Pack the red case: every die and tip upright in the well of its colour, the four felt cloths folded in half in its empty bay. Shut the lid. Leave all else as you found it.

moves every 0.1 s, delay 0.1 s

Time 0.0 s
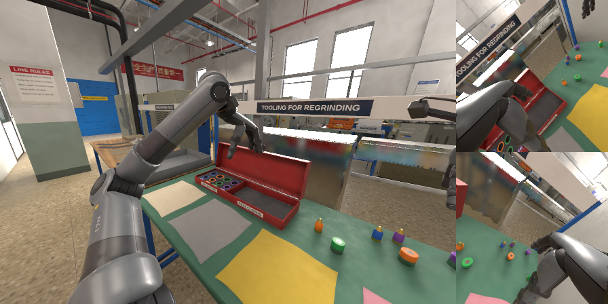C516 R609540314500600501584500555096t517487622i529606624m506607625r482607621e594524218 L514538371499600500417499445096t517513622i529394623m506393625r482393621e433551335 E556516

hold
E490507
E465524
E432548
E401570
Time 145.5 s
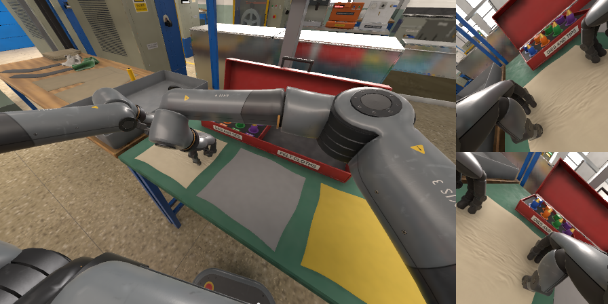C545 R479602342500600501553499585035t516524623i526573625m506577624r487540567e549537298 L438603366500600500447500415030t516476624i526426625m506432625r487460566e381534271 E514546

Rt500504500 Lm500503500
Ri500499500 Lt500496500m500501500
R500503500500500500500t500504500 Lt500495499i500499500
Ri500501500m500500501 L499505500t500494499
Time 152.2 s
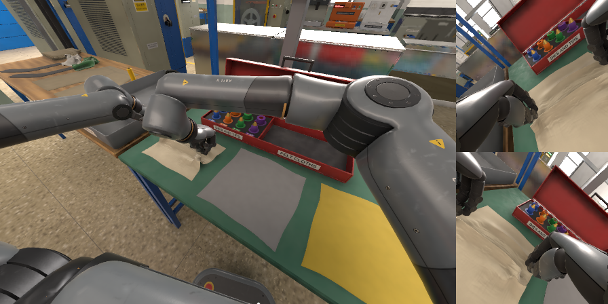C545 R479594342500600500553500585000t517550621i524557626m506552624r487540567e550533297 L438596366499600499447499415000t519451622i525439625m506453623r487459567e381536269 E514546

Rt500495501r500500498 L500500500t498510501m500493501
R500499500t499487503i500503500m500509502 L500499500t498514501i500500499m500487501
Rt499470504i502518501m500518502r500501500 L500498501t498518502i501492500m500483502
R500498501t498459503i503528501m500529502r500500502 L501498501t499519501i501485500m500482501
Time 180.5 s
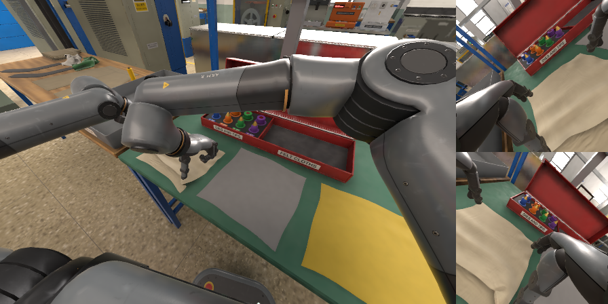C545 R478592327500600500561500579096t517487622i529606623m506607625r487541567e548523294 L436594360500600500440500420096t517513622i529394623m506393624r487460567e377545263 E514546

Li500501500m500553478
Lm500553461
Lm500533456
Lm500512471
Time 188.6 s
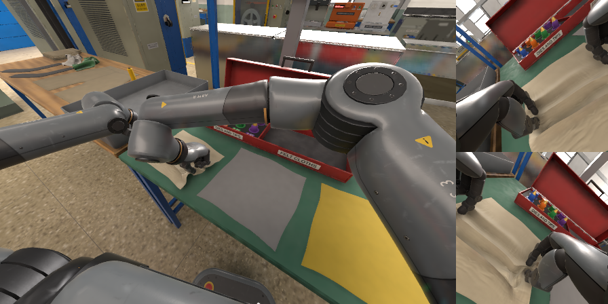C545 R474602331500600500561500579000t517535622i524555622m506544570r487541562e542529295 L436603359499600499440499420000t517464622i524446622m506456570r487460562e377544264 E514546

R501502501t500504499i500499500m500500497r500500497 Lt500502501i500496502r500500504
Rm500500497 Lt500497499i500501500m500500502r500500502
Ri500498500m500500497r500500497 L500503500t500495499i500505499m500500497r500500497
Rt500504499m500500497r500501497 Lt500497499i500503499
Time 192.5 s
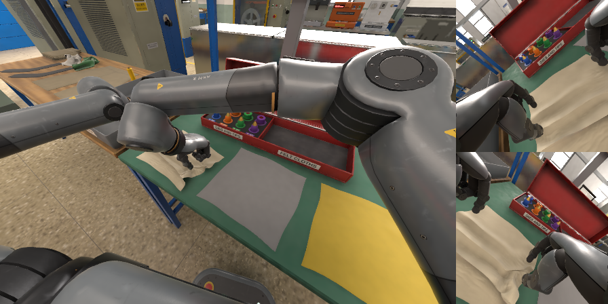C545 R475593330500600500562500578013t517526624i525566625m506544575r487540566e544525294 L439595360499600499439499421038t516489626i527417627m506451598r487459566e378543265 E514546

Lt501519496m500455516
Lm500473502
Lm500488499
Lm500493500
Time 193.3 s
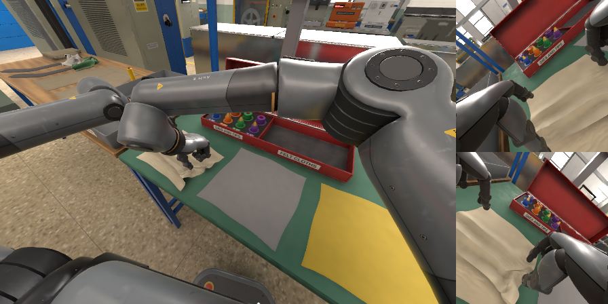C545 R475593330500600500562500578017t517523624i526571626m506543578r487540566e544525294 L439595360499600499439499421096t517513622i529398625m506393625r487459566e378543265 E514546

Rt501468498i503529498m500558543
Rt501476496i502519497m500559526
Ri501510497
Rm500515499
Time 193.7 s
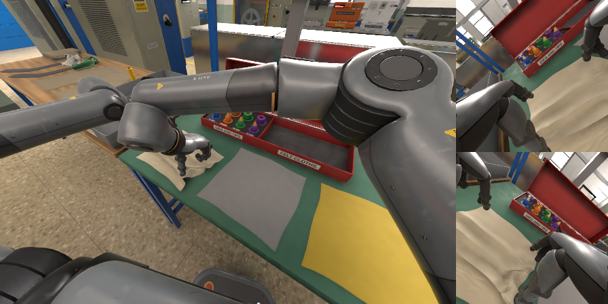C545 R475593330500600500562500578095t517490623i529603624m506599626r487540566e544525294 L439595360499600499439499421096t517513622i529398625m506393625r487459566e378543265 E514546

hold
Rt500504502i500501500m500499500 Lt500499501i500499500m500501500
Rt500514502i500496500m500493500 Lt500494502i500504500m500507500
Rt500518502i499491500m500488500 Lt500488502i499510500m500512500
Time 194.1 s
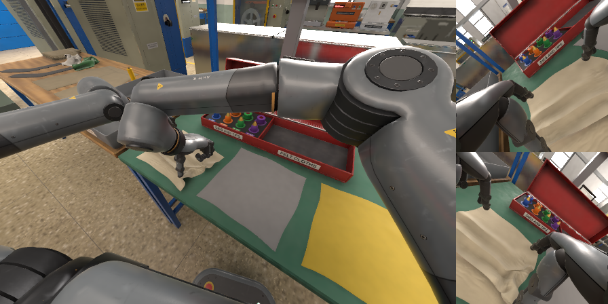C545 R475593330500600500562500578096t517489622i529602625m506606625r487540566e544525294 L439595360499600499439499421096t517513622i529398625m506393625r487459566e378543265 E514546

Rt500511501i499489500m500488500 Lt500486502i499511500m500512500
Rt500506500i499490499m500488500 L500500500t500489500i499510499m500512500
Rt500504500i499490500m500488500 Lt500491499i499508499m500512500
Rt500500498i499489500m500488500 Lt500492500i500504500m500505500
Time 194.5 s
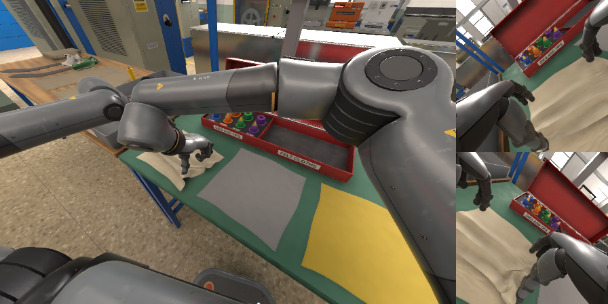C545 R475593330500600500562500578069t517504626i527589625m506590625r487540566e544525294 L439595360499600499439499421071t517498624i527412625m506409625r487459566e378543265 E514546

Rt499501498i499490500m500489500 Lt500495500i500503500m500505500
Rt499506499i500495500m500495500 Li500502500m500501500
Rt500511500i500497500m500496500 Lt500501500i500501500
Rt500501500m500499500 Lt499500500i500501500m500501500
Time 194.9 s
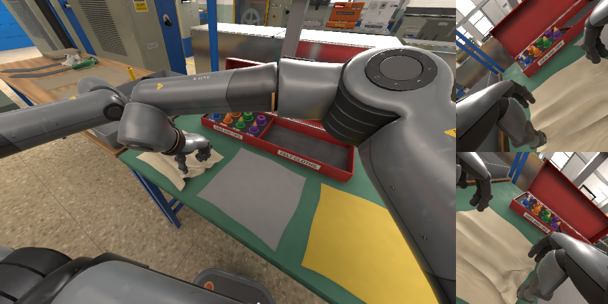C545 R475593330500600500562500578055t517508624i526579625m506579625r487540566e544525294 L439595360499600499439499421060t517491624i527416624m506414625r487459566e378543265 E514546

Rt500503500i500496499m500496499r500500499 Lt500495500i500503500m500503500r500500499
Rt500502500i500499500m500499500r500500501 Lt500498500i500501500m500502500r500500501
Rt500505500 Lt500500499i500499500m500501500
Rt500501500r500500501 Lt500501500
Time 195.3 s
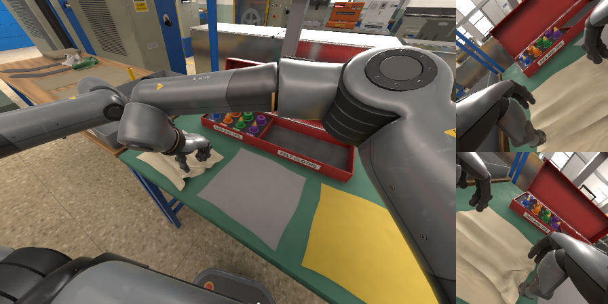C545 R475593330500600500562500578047t517513624i526577625m506577624r487540567e544525294 L439595360499600499439499421056t517490624i527417625m506416625r487459567e378543265 E514546

Rt500504500i500498500m500498500r500500499 Lt500501500i500499500
Rt500502500i500500499m500501500r500500499
R500501500i500501500m500501500
Rt500501500i500501500m500501500 L500501500
R500501499
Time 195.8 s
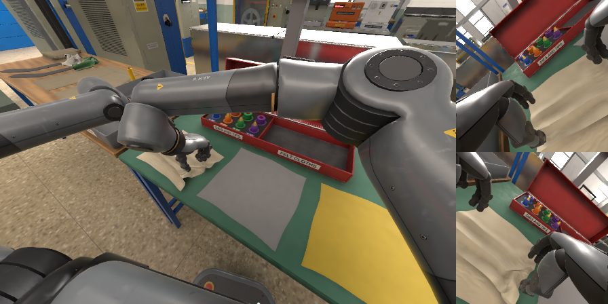C545 R475593330500600500562500578045t517516624i526577625m506577625r487540566e544525294 L439595360499600499439499421058t517491624i527416625m506416625r487459567e378543265 E514546

hold
L500500499
R500501500 L500501499
hold
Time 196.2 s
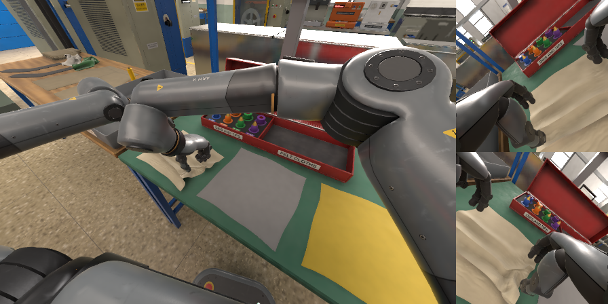C545 R475593330500600500562500578044t517516624i526577625m506577625r487540566e544525294 L439595360499600499439499421058t517491624i527416625m506416625r487459567e378543265 E514546

R500501500
hold
L500501500
R500501500
hold
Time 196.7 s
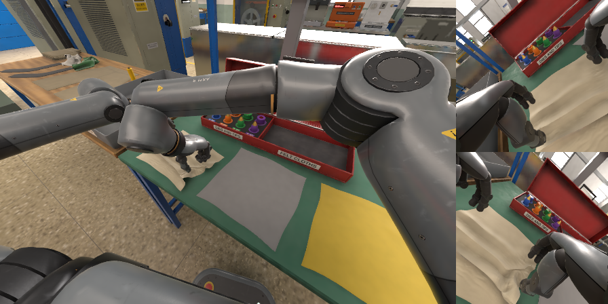C545 R475594330500600500562500578044t517516624i526577625m506577625r487540566e544525294 L439596360499600499439499421058t517491624i527416625m506416625r487459567e378543265 E514546

R500501499
hold
L500501500
R501500500
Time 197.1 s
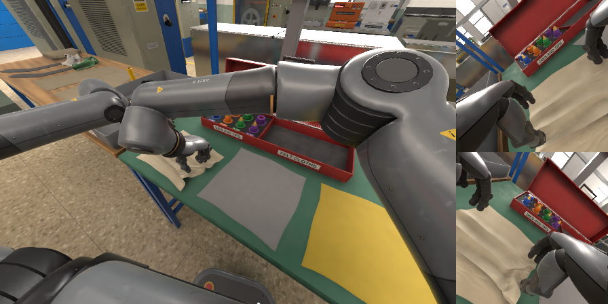C545 R475594329500600500562500578044t517516624i526577625m506577625r487540566e544525294 L439596360499600499439499421058t517491624i527416625m506416625r487459567e378543265 E514546

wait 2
R500500500
hold
Rt500499500i500501500m500501500 Lt500499500i500501500m500501500
R499501500t500497500i500503500m500503500 Lt500497500i500502500r500500499
R498502501 L499502500t500499500i500501500
R497503501 L498504501t500498500i500501500m500501500
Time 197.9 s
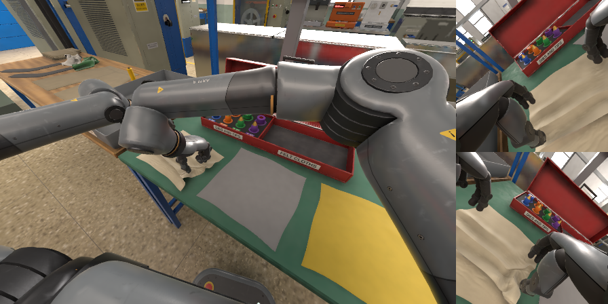C545 R475595330500600500562500578047t517515624i526579625m506579625r487540566e543526294 L439596360499600499439499421056t517489624i527417625m506417625r487459567e378543265 E514546

R495505501 L497506501t499500500
R495506502 L498506501t500499500i500501500
R496507502 L498507501
R497507501 L499507501
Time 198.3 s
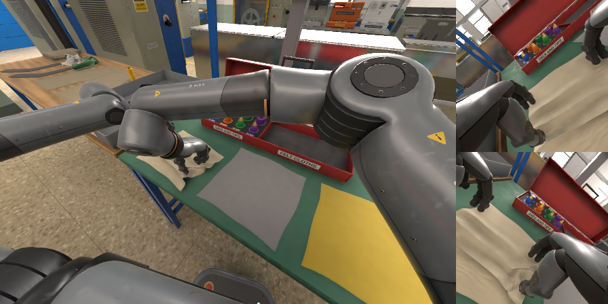C545 R473597330500600500562500578050t517514624i527580625m506580625r487540566e541527294 L438599360499600499439499421054t517489624i527418625m506418625r487459566e378543265 E514546

R498508500 L499507500
R500507500 L500506500
R500505500 L500505500
R500503500 L500503500
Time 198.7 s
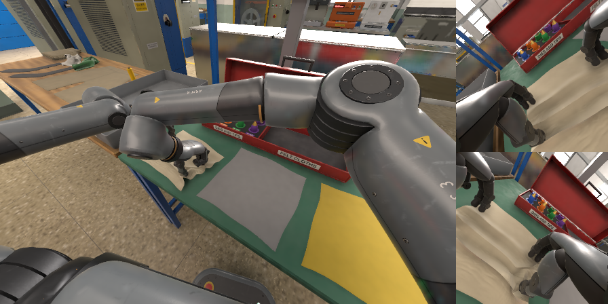C545 R472600331500600500562500578050t517514624i527580625m506580625r487540566e540529294 L438601360499600499439499421054t517488624i527418625m506418625r487459566e378543265 E514546

R500502500 L500502500
hold
hold
hold
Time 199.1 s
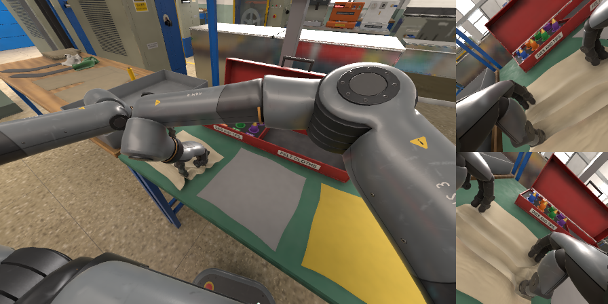C545 R472601331500600500562500578050t517514624i527580625m506580625r487540566e540529294 L438602360499600499439499421054t517488624i527418625m506418625r487459566e378543266 E514546

R500501500 L500501500
R500503500 L500503500
R500504500 L500504500
R500503500 L500504499
R500504499 L500504499t500501500
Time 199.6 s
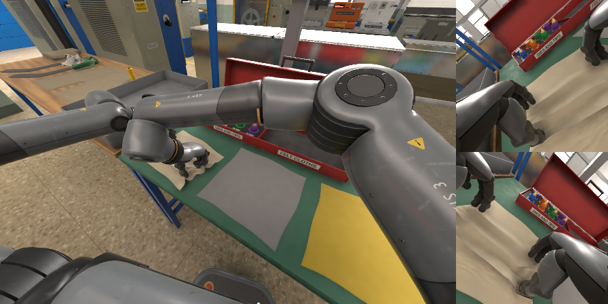C545 R472602331500600500562500578050t517514624i527580625m506580624r487540566e540529294 L438603361499600500439499421053t517488624i527418625m506418625r487459566e378543266 E514546

hold
R500504500500500500500 L500505500
Lt500502500
hold
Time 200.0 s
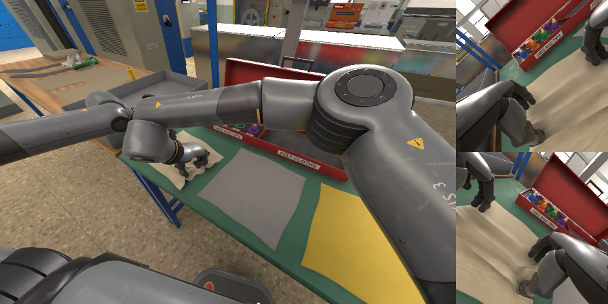C545 R472602331500600500562500578050t517514624i527580625m506580624r487540566e540529295 L438603361499600500439500421053t517488624i527419625m506419624r487459566e378542266 E514546

hold
Rt500505500i500496500m500496500 Lt500497500i500504500m500504500
Rt500510500i499491500m500491500 L499504499t500491500i499510500m500509500
Rt500513500i499488500m500488500 Lt500488500i499512500m500512500
R500503499t500501500i499488500m500501500 L499505499t500488500i499512500m500512500
Rt501512498i500495499m500496499 Lt500489500i499507500m500511500
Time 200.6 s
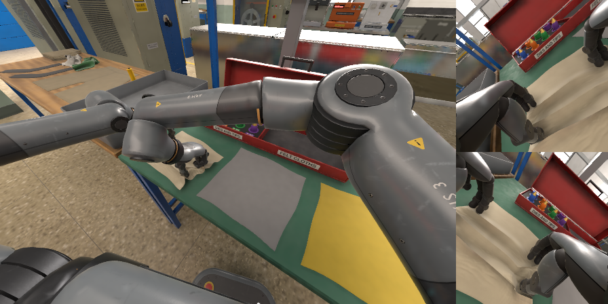C545 R472602331499600500562500578037t517518624i526569625m506573625r487540566e540529295 L438603361500600500439500421038t516482624i526427625m506428625r487459566e378543266 E514546

R501504501t502528493i499490497m500489496r500500497 Lt500502500i499506500m500505500
Rt504541485i499484494m500479493 Lt501496499i500503500m500501500
Rt504537485i499484495m500482494r500500497 Lt502479495i499511497m500508497r500500499
R500502501t503521490i499488496m500488496r500500497 L499504500t504464489i499517495m500514494r500500497
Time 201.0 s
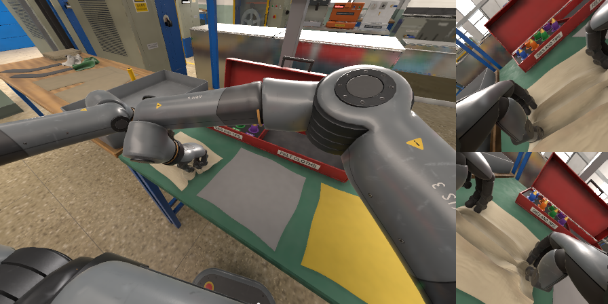C545 R472602331500600500562500578000t518544617i525559621m506560620r487540563e540530295 L438603361500600500438500421028t517478623i525432625m506434624r487459566e378543266 E514546

R500502500t502515494i499490497m500491498r500500497 L498504499t504460484i498520493m500517492
R500503501t501512496i499491498m500493499r500500497 Lt503475489i499515495m500512495r500500497
Rt501508498i499492499m500494499r500500497 L499503500t502486495i499511497m500508498r500500497
Rt500503500i500494499m500496499 L500504500t501492497i499509498m500506499
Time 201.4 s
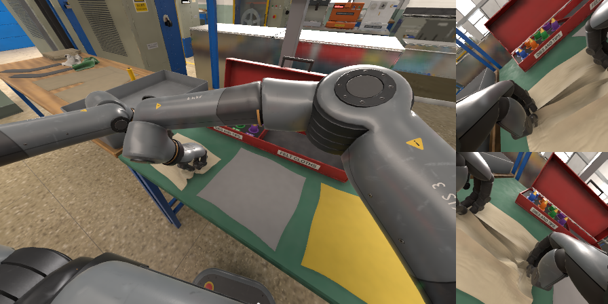C545 R472602331500600501562500578000t519543619i525559623m506560622r487540559e540530295 L438604361500600500439500421001t518459619i525440623m506443622r487459562e378543266 E514546

R500504501t500500501i500496500m500497500r500501497 L500505500t501496499i499507499m500504500r500500497
Rt499498502i500498500m500499501 Lt500499500i500506499m500503500
Rt499496502i500499500m500500501 Lt500501502i500504500m500501501r500499497
Rt499496502i500500501r500501500 Lt499503502i500502500m500500501
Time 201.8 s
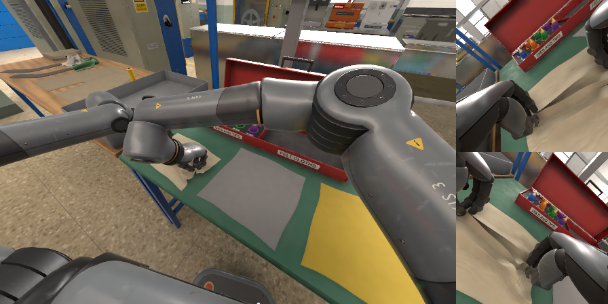C545 R472602331500600501562499578002t518540621i524557623m506559623r487541557e540530295 L438603361500600500439500421002t518462621i525442624m506445622r487459559e378543266 E514546

Rt499496502m500501501r500501501 Lt499503501m500499501
Rt499495502i500501501r500500503 Lt499502501
R499504500r500499504 L498505499t500502501i500501500m500499501r500500502
Rr500499504 Lt500502501r500500503
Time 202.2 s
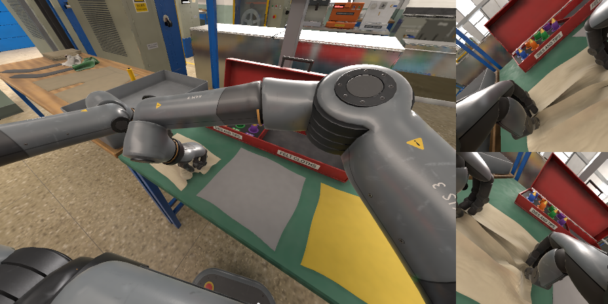C545 R472602331500600501562500578003t518538622i524556624m506559624r487541559e540529295 L438603361500600500439500421005t517465622i524442624m506445623r487458558e378543266 E514546

Rr500499503 Lr500501504
Rr500500503 L499505500m500499501r500501503
R499503499 Lt500502500r500501503
Rr500500502
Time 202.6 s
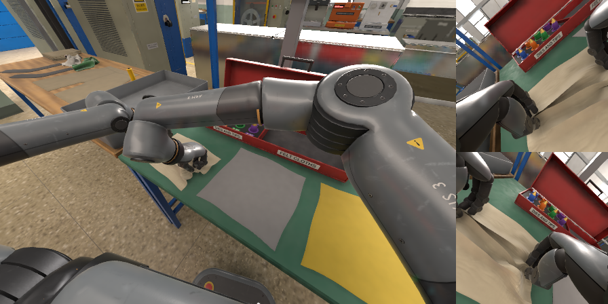C545 R472602331500600501562500578004t518538622i524557624m506559624r487541564e540529295 L438603361500600500439500421006t517466623i524443624m506445623r487460563e378543266 E514546

R499504500 Lr500500502
Li500500501
Rr500500501 Lt500501501
Lm500498501r500500501
hold
Rt499496502 Lm500499501
Lm500500501
Rt499496501
Rt500501500i500498500m500498500 Lt500495499i500503499m500503499
Rt501513495i499492498m500492497r500500499 L498505499t501482494i499509497m500508496r500500499
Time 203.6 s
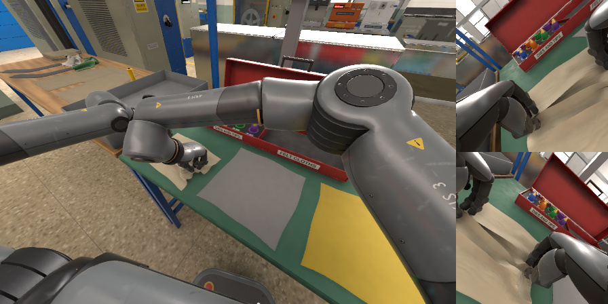C545 R472602331500600501562500578003t518539622i524556624m506559624r487541565e540529295 L438603361500600500439500421005t517466623i524443625m506444624r487459565e378543266 E514546

Rt503526487i499486494m500486493r500500497 Lt503470487i499516494m500514493r500500497
R499503499t504533482i499482492m500483491 Lt505465482i498520491m500518490
R499503499r500500497 Lr500500497
Rr500500497 Li498521490r500500497
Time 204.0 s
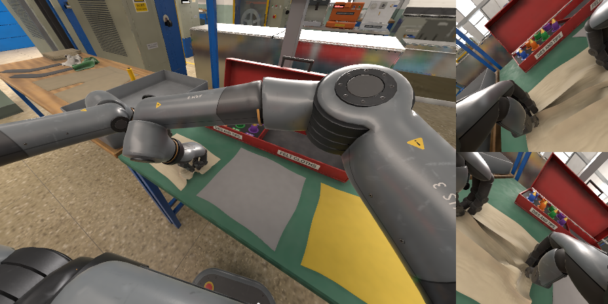C545 R472602331500600501562500578000t518540622i524556624m506557623r487541562e540529295 L438603361500600500439500421000t516461622i524444625m506447623r487459562e378543266 E514546

Ri498481491 L499504499t506467482m500517491
Rm500483491r500500497 Lt506466482r500500497
Rt505533482 Li498520491
R499504499r500501498 L498505499r500499498
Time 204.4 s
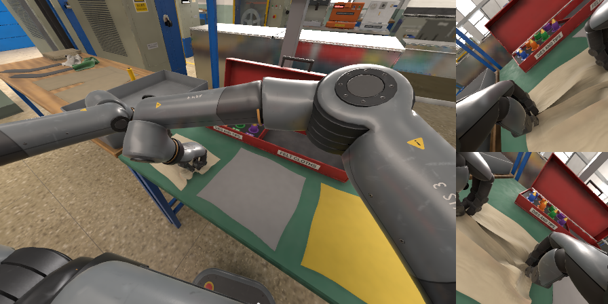C545 R472602331500600501562500578000t518540622i524556624m506557623r487541559e540529295 L438603361500600500439500421000t516462622i524446624m506448623r487459559e378543266 E514546

Rr500501498 Lt506465481
Ri498480491 Li498520491m500517491r500499499
Rr500501499 Lr500499499
Lm500517490r500499499
Lt506464481i498520491m500517490
L498505499
R499503500 L498504499
R499502500 L498503499t506463480i498521490m500518490
R500500499 L498501499
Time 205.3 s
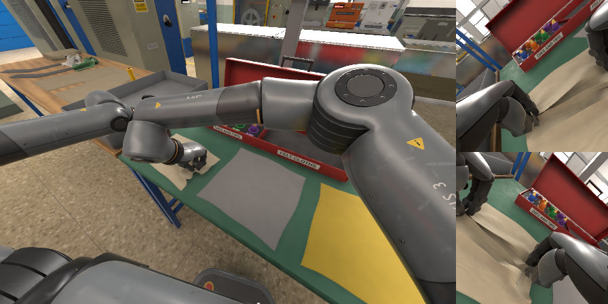C545 R472602331500600501562500578000t518540622i524556624m506557623r486543557e540529295 L438603361500600500439500421000t516462623i524447625m506448623r486457557e378543266 E514546

R500497499 L498499499
R500495500m500483491 L499496500
R500493500 L500494500
R500492500 L500492500t507462480
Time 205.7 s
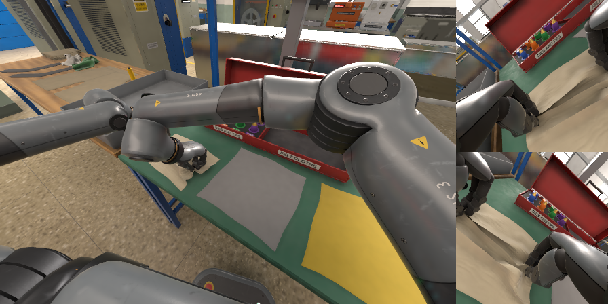C545 R472600331500600500562500578000t518540622i524556624m506556623r486543557e540528294 L438602360500600499439499421000t516463623i524448624m506449624r486457557e378543265 E514546

R500492500 L500491500
R500492500 L500491500
R501492500 L500492500
R501492500 L500493500m500518489
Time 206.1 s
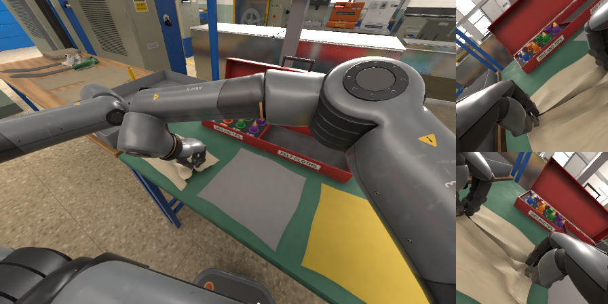C545 R472597331500600500562500578000t518540622i524556624m506556623r486543557e541527294 L438598360499600499439499421000t516463623i524448624m506449624r486457557e377544265 E514546

R500492500 L500493500
R500493499 L500493500
R500495499 L500494500
R500497500 L501496500
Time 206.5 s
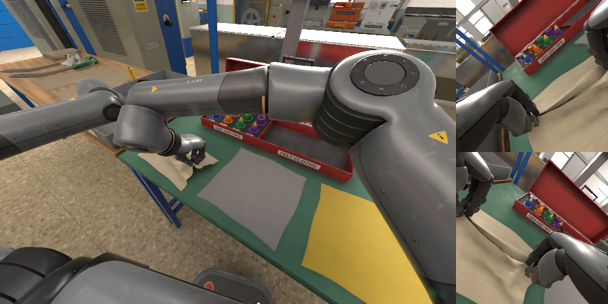C545 R472594331500600500562500578000t518540622i524556624m506556623r486543557e541525293 L438595360499600499439499421000t516463623i524448624m506449624r486457557e377544265 E514546

R500498500
R500498500 L500498500
hold
hold
